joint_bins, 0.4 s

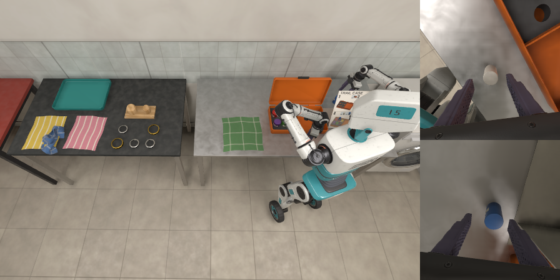R joints 99 56 -113 61 112 -75 -70, 550 -449 103, 6 16 -98, -94 33 0, 71. L joints 107 11 -111 124 95 -66 -24, 276 18 95, 0 0 -100, 74 -67 0, 64. Torso joints 387. Base. Camera -265 929 1530, 46 -15 -87, -32 -95 -1

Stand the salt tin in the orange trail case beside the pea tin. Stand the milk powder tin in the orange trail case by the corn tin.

111 127 129 136 124 147 134 132 114 121 109 123 104 141 136 107 127 128 128 128
